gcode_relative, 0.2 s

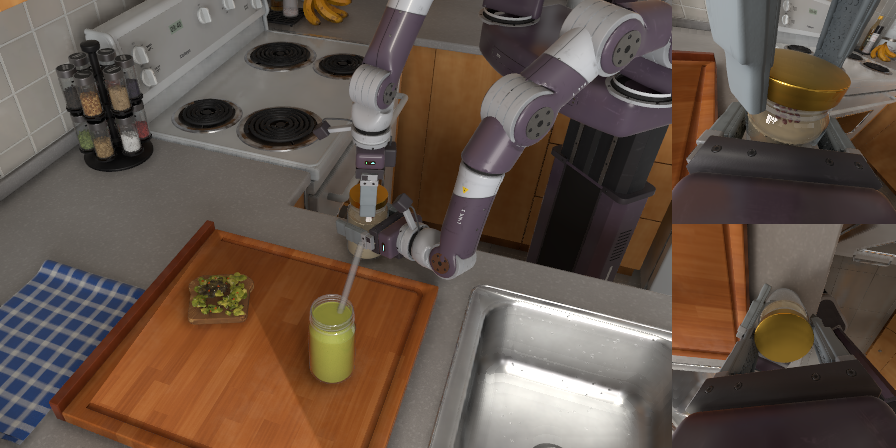R 511 34 130, 1 0 -100, -45 -89 0, 72. L 517 15 69, 34 -93 -17, -94 -35 0, 84. Camera 932 818 791, -32 -70 -63, -91 41 0

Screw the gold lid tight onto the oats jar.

T1 G91 G1 X0.0 Y0.2 Z-0.3 A0.0 B-0.1 C-23.6 S62.6
T2 G91 G1 X0.0 Y0.0 Z0.0 A0.0 B0.0 C0.0 S73.7
